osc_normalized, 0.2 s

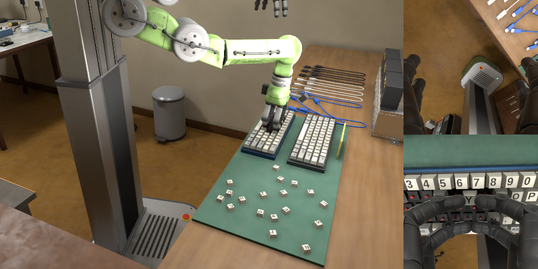R 472 37 836, -5 1 -100, -24 -97 0, 10, tips 18 -13 131, 18 13 131, -18 6 129, -18 -6 129. L 424 476 1116, 0 0 -100, 56 -83 0, 126, tips 18 74 147, 18 -74 147, -18 -74 147, -18 74 147. Base. Camera 429 -938 1378, -17 84 -52, 98 20 0

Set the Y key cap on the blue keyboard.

[0.000, 0.000, -0.003, 0.000, 0.000, 0.000, 0.82, 0.000, -0.022, 0.004, 0.000, 0.022, 0.006, 0.000, 0.021, 0.009, 0.000, -0.020, 0.009, 0.000, 0.000, 0.000, 0.000, 0.000, 0.000, -1.00, 0.000, 0.000, 0.000, 0.000, 0.000, 0.000, 0.000, 0.000, 0.000, 0.000, 0.000, 0.000, 0.000, 0.000, 0.000]
